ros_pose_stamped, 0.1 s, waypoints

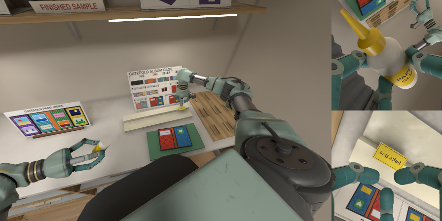R 550 -427 101, 0 -9 -100, 22 97 -9, 21, tips 0 -19 133, 16 9 133, -16 9 132. L 359 106 257, 4 -94 -34, 99 0 12, 35, tips 0 34 146, 18 -11 144, -17 -13 144. Base. Head -29 49. Camera 95 -38 686, 58 -31 -75, -48 -88 0
right_pose: {position: {x: 0.5503, y: -0.4270, z: 0.1013}, orientation: {x: 0.109, y: 0.993, z: -0.046, w: 0.005}}
right_gripper: {position: 0.0208}
right_thumb: {thumb_x: 0.0000, thumb_y: -0.0187, thumb_z: 0.1327}
right_index: {index_x: 0.0161, index_y: 0.0094, index_z: 0.1325}
right_middle: {middle_x: -0.0155, middle_y: 0.0089, middle_z: 0.1325}
left_pose: {position: {x: 0.3589, y: 0.1062, z: 0.2566}, orientation: {x: 0.602, y: 0.556, z: -0.370, w: 0.438}}
left_gripper: {position: 0.0346}
left_thumb: {thumb_x: 0.0000, thumb_y: 0.0337, thumb_z: 0.1457}
left_index: {index_x: 0.0183, index_y: -0.0107, index_z: 0.1443}
left_middle: {middle_x: -0.0168, middle_y: -0.0127, middle_z: 0.1442}
base: {forward: 0.0000, left: 0.0000, turn_left: 0.000}
head: {pan: -0.498, tilt: 0.850}

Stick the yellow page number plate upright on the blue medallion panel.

right_pose: {position: {x: 0.5487, y: -0.4286, z: 0.0918}, orientation: {x: 0.109, y: 0.993, z: -0.046, w: 0.005}}
right_gripper: {position: 0.0432}
right_thumb: {thumb_x: 0.0000, thumb_y: -0.0305, thumb_z: 0.1337}
right_index: {index_x: 0.0261, index_y: 0.0154, index_z: 0.1325}
right_middle: {middle_x: -0.0263, middle_y: 0.0150, middle_z: 0.1325}
left_pose: {position: {x: 0.3587, y: 0.1071, z: 0.2567}, orientation: {x: 0.602, y: 0.556, z: -0.370, w: 0.438}}
left_gripper: {position: 0.0197}
left_thumb: {thumb_x: 0.0000, thumb_y: 0.0044, thumb_z: 0.1332}
left_index: {index_x: 0.0140, index_y: 0.0053, index_z: 0.1388}
left_middle: {middle_x: -0.0113, middle_y: 0.0078, middle_z: 0.1361}
base: {forward: 0.0002, left: 0.0004, turn_left: 0.000}
head: {pan: -0.494, tilt: 0.849}
